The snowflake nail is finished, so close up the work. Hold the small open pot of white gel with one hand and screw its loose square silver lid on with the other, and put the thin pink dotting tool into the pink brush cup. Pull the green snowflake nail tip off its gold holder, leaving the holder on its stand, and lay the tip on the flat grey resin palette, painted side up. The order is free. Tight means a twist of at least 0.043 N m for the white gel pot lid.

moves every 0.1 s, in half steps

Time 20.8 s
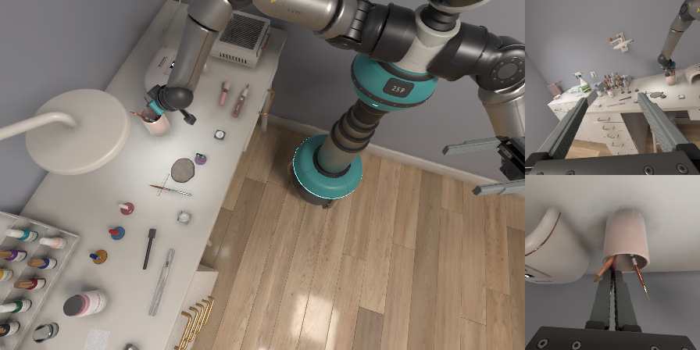C569 R421672377441571539445500417005e492578378 L593596292401506487490530595080e688647320

R501506498
R500502500
hold
hold
R500502500499500497539 L500500500500500500460
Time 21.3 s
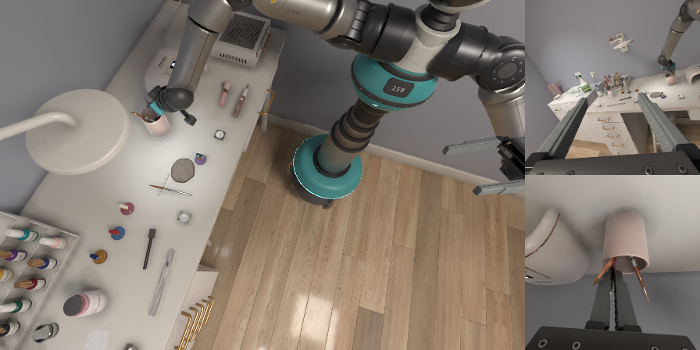C569 R421673377441570539445500417005e492578378 L593596292401506487490530595080e688647320

L500500500500500500460
R500502500500500500500 L500500500500500500460
L500500500500500500460
L500500500500500500463
R500498500
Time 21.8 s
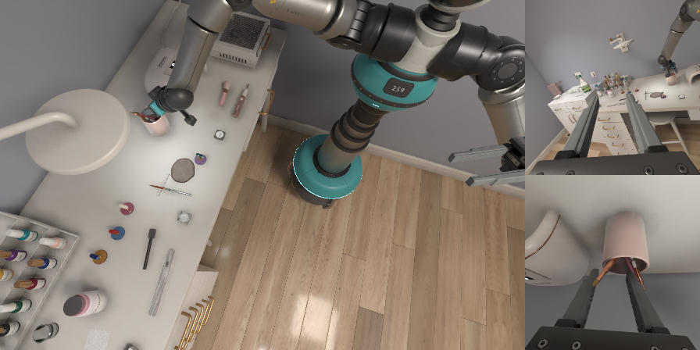C569 R421673377441571539445500417044e492579378 L593596292401506487490530595038e688647320

hold
hold
hold
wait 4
R503496499
R506488496
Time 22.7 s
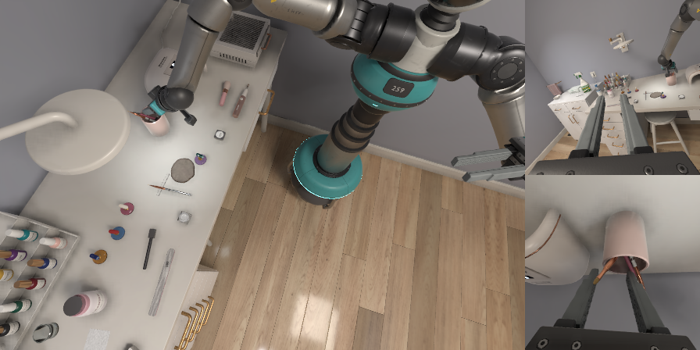C569 R421672376441571539445500417044e492578378 L593596292401506487490530595024e688647320

R514470491
R522456487
R527446485497502501500
R530444484495506502500
R526458482488512504500e512472524
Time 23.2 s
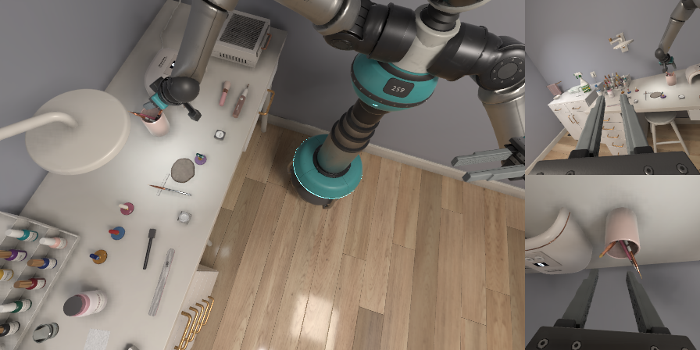C569 R428659372441571538443496418044e497568379 L593596292401506487490530595024e688647320

R523476485483518506500e504486527
R518492486477522508500 L493504502
R517498483475524510500 L484510502503502499500
R517500485475524510500 L469520507
R516502487473524509500 L453530512503504497500
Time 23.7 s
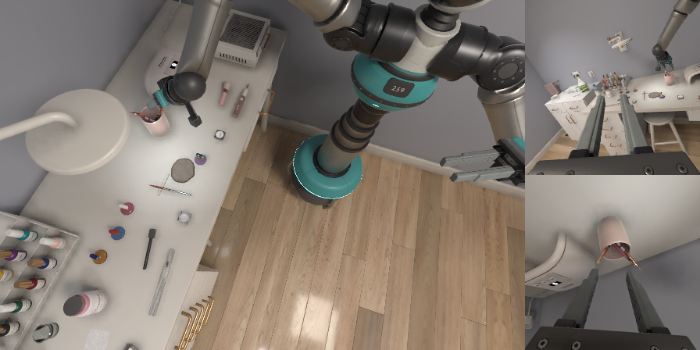C569 R433658368442574534428474435044e498565384 L588599293401507489491528595024e686647320

R517502485473526509500 L442536516505506498500
R518502486476526508500 L436538516505506498500
R517502485476526508500 L433542519506506496500
R517502485473526509500 L434540522506506496500
R518502486474524507500 L437540525505504498500
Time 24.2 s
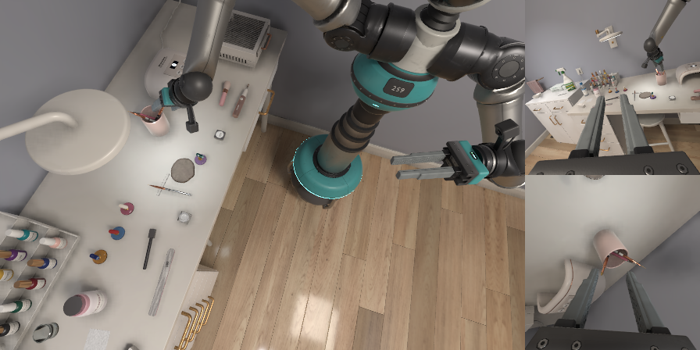C569 R437658364444577529419455463044e499564386 L570610299401510495497523597024e676652316

R516500487476524508500 L440540528505504498500
R516502487476526508500 L440540535506506496500
R517502485474528505500 L441540535506506496500
R518502486474526505500 L441540535506504496500
R518500486474526505500 L441540537506504496500
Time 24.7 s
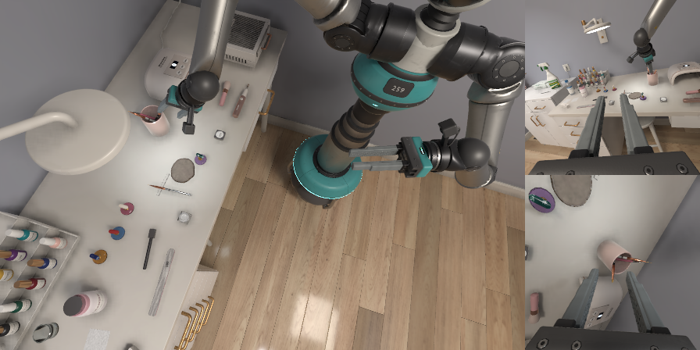C569 R442658360445580525417444496044e499564388 L554621308401513500503518598024e663659316

R517500485474526505500 L441540535506506496500
R517502485474528505500 L440540533506506496500
R518502486477528504500 L439540530505506498500
R517502485477528504500 L438540528505506498500
R517502485475528503500 L438542528506506496500
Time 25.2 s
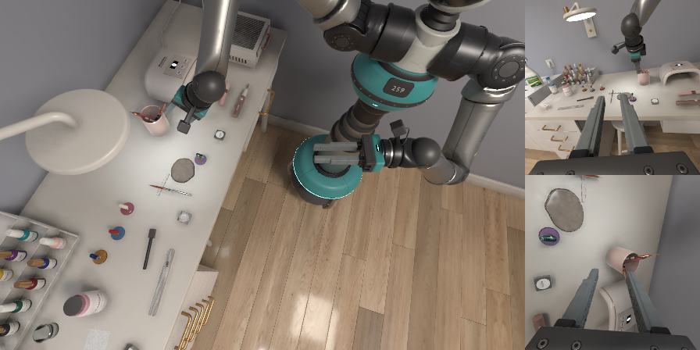C569 R447659355447582520424443530044e499564389 L537632316402516507509512599024e649665320

R518502488475528503500e503496503 L438542528506504496500
R518500488477528504500 L440540528506504496500
R517500485477528504500 L440540528506506496500
R517502485476528501500 L438540528506506496500
R517502485476528501500 L439540526504504495500
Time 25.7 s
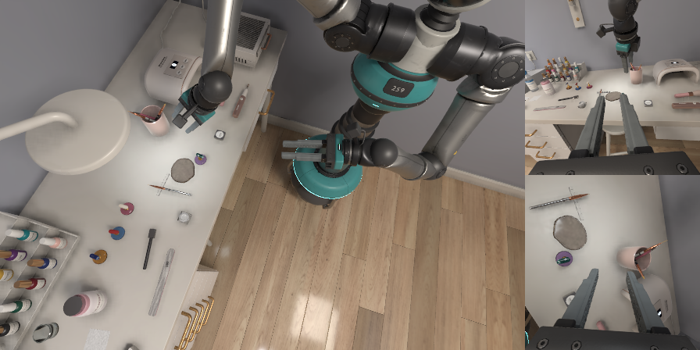C569 R451659351449584515438451561044e499564390 L520643324403519512514506599024e636668325

R517500485476528501500 L439540526504504495500
R518500486478528502500 L439540526506504496500
R518502488478528502500 L441538526506504496500
R517502485476528501500 L446534524505504498500
R517500485477528500500 L461526517503504497500
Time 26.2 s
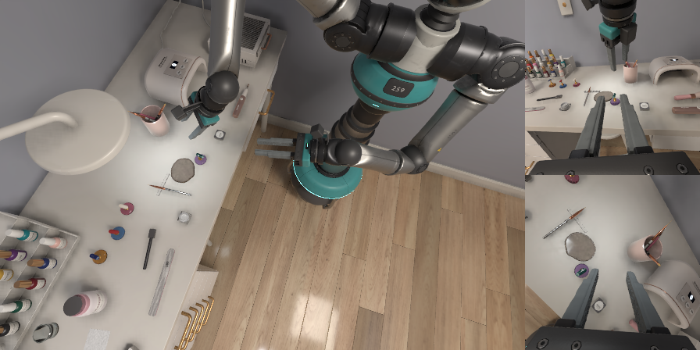C569 R456659347450586510459466585044e499564392 L504653331404522518518501598024e624667329

R518500486477530500500 L474518511
R518500486477530500500
R517502485478528500500 L497502501
R517502485479528498500
R518502486477530498500
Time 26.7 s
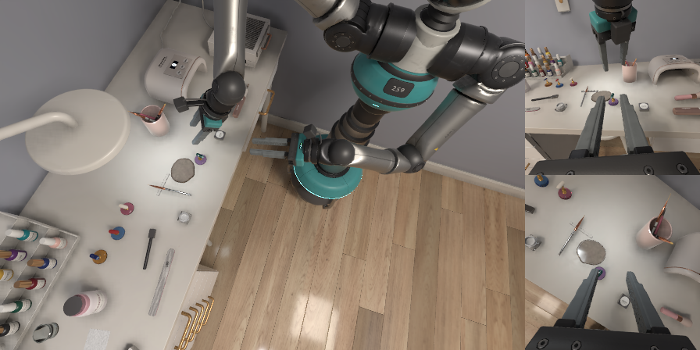C569 R461659343452588505485486598044e498566393 L501655332404523518519500598024e621667330

R516500487479530498500
R516500487481526499500
R512502490485520499500
R507500494490512498500e501498498
R503500497
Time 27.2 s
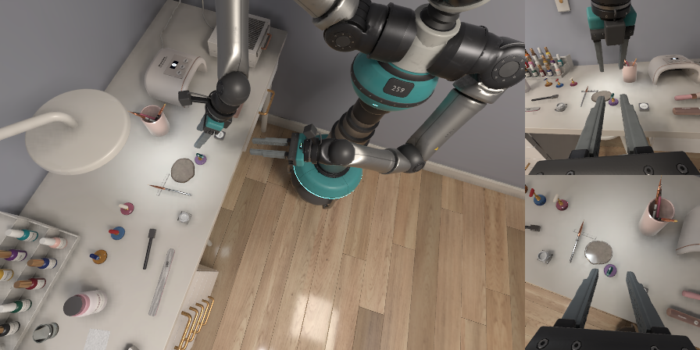C569 R464659340454589502504500600044e497566394 L501654332404523518519500598024e621667330

R501500498498502499500
hold
R500500500
L500502500
R500508500e500508500 L500510500e499510502
R500524500e500524500 L500524500e499524502
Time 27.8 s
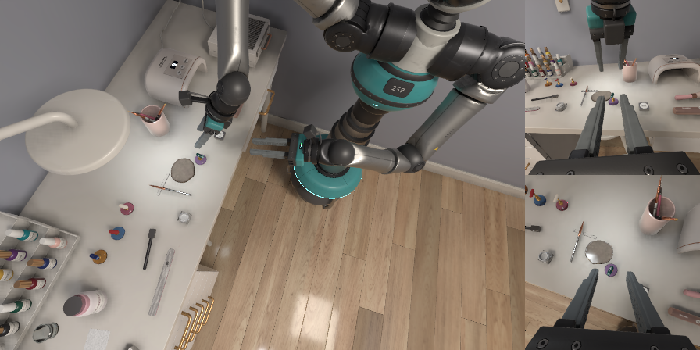C569 R464660340454589502504500600044e497567394 L502655332404523518519501598024e621667330

R500538500e500538500 L500536500e500536500
R500548500e499544497 L500548500e502542501
R500552500e497546497 L500550500e502544501
R500548500e498544499 L500548500e502542501
R500540500e500540500 L500540500e500540500
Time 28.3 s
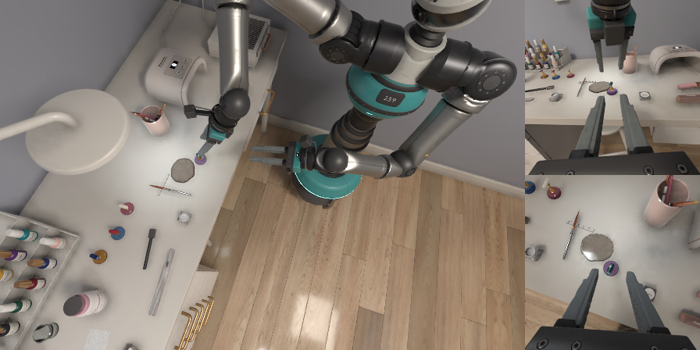C569 R464672340454589502504500600044e497579393 L501667332404523518519500598024e622678330

R500538500e500538500 L500538500e500540500
R500536500e502538501 L500536500e498540499
R500540500e500540500 L500540500e498540499
R500536500e501538503 L500536500e498540499
R500524500e504532506 L500524500e494534498
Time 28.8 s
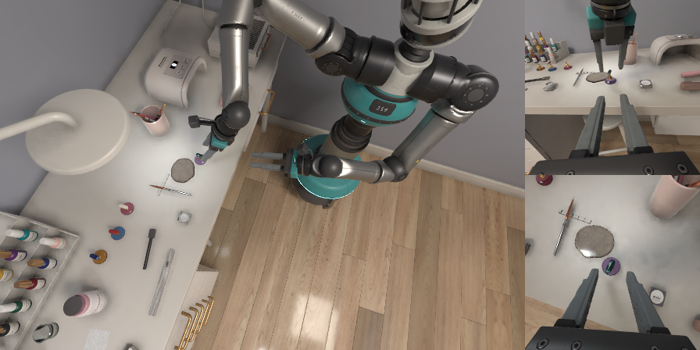C569 R464684340454589502504500600044e497589393 L501679332404523518519500598024e621689330

Le496518499
L500500500
hold
hold
hold
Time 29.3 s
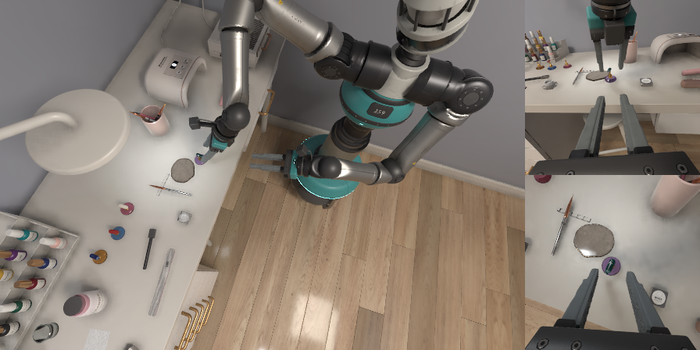C569 R464684340454589502504500600044e498591394 L501679332404523518519500598024e621692330

R496510500500500500506
R490520498500502500500
R482530497502504501500
R478538496501506503500
R480536497
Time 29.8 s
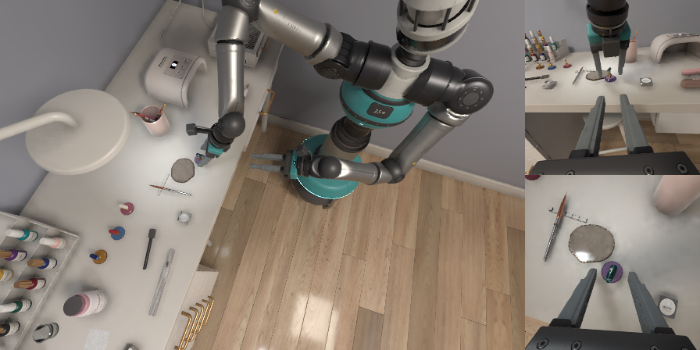C569 R460692340453588504508499600050e495595391 L501680332404523518519500598024e621692330

R484530498500502500500
R490520498
R496510500
R497504501
hold
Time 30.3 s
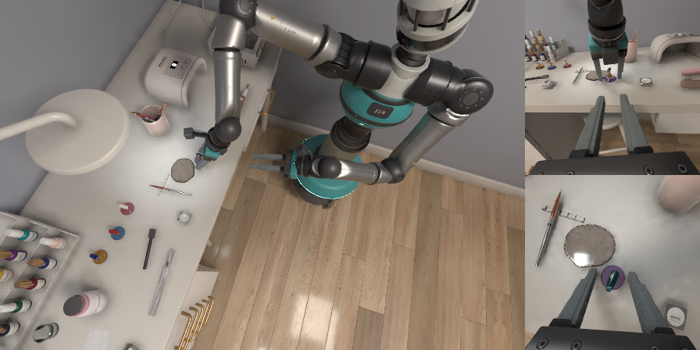C569 R458695340453588504508500600050e493599389 L502680332404523518519500598024e621692330

hold
hold
R500500500500500500495
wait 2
R500500500500500500495
hold
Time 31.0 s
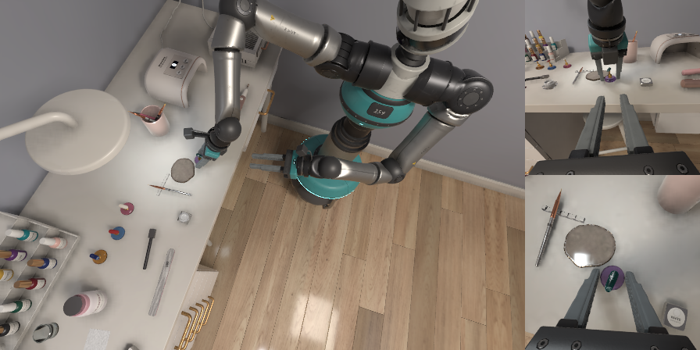C569 R458695340453588504508500600040e493599389 L501680332404523518519500598024e621692330

R500500500500500500495
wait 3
R500500500500500500495
R500498500
R500496500
R500492500
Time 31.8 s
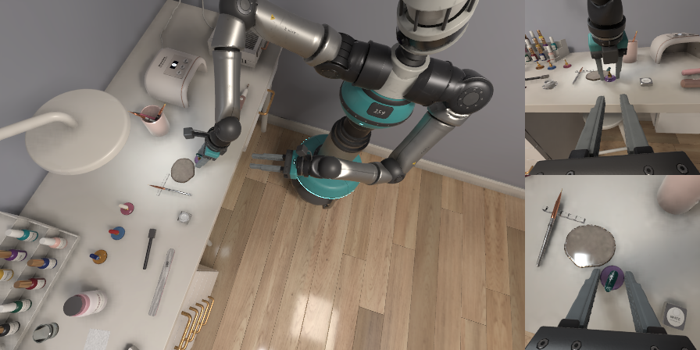C569 R458695340453588504508500600039e493599389 L501680332404523518519500598024e621692330

R500492500
R500494500
R500496500
hold
hold
hold
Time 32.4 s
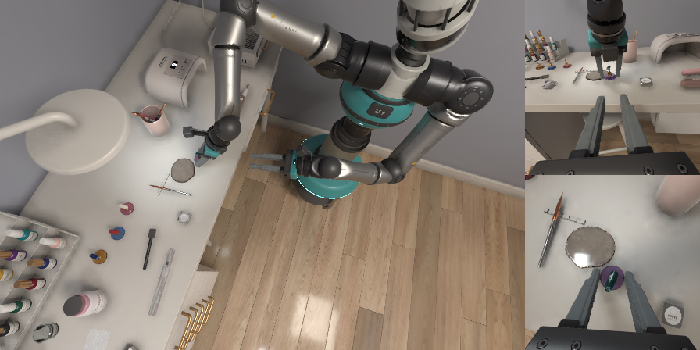C569 R458694340453588504508499600039e494598390 L501680332404523518519500598024e621692330

R511498500500496500500
R522498498500488500500
R534498496500476500500
R543500495500468500500e509484516
R547500495500466500500
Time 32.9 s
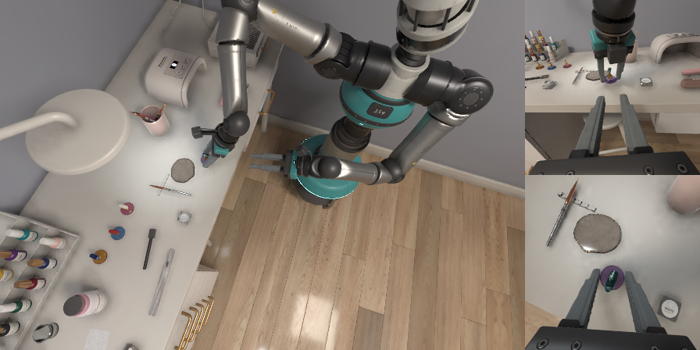C569 R465693339453588496492500600039e495596392 L501680332404523518519500598024e621692330

R547502495500464500500
R545504496500464500500
R542504497500468500500
R531506497501478498500
R520508497501488498500e501498498
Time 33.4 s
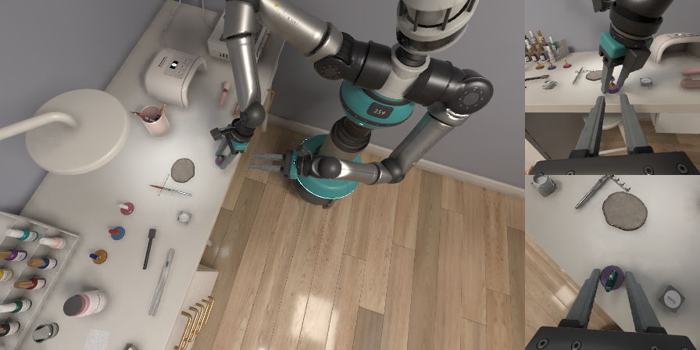C569 R476694338456588483464500593039e496594397 L502680332404523518519500598024e621692330

R511508498
R504506500
R502504501500500500500
hold
hold
